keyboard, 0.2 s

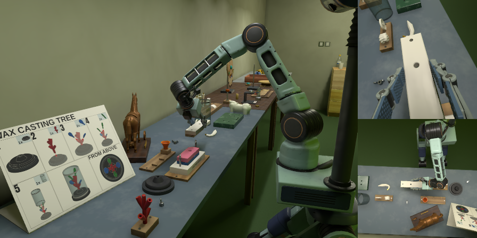R 88 406 1359, 31 69 66, 91 -1 -41, 52. Base. Camera 554, 0 27 96, 100 1 0

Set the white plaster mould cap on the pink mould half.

> x12 B 0 34 0.0
